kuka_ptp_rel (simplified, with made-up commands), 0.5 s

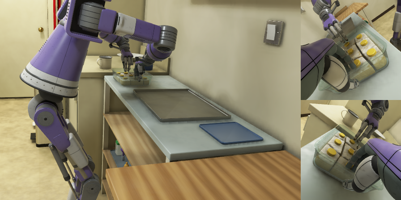R joints 99 4 -109 87 94 -20 -18, 374 227 54, -2 24 -97, -5 97 24, 24, tips 15 27 124, 23 66 125, 7 66 125, -10 40 66. L joints 79 78 -87 62 -33 84 60, 360 449 54, 2 -25 -97, -6 97 -25, 23, tips 15 -28 124, 23 -67 126, 6 -66 125, -10 -40 66. Torso joints 479. Base. Camera -135 -1404 441, 33 90 -29, 94 -32 7

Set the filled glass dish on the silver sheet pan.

R: PTP_REL {A1 -0.06, A2 -0.03, A3 -0.07, A4 -0.02, A5 -0.11, A6 0.08, A7 0.07}
R: GRIP(13.7)
R: SET_thumb({thumb_x 0.0, thumb_y 5.9, thumb_z -0.5})
R: SET_index({index_x 0.0, index_y -5.4, index_z 0.0})
R: SET_middle({middle_x -0.2, middle_y -5.1, middle_z -0.1})
L: PTP_REL {A1 -0.08, A2 -0.07, A3 -0.03, A4 -0.08, A5 0.04, A6 -0.04, A7 -0.09}
L: GRIP(14.0)
L: SET_thumb({thumb_x 0.0, thumb_y -4.6, thumb_z -0.1})
L: SET_index({index_x 0.0, index_y 5.4, index_z 0.5})
L: SET_middle({middle_x 0.0, middle_y 5.2, middle_z 0.0})
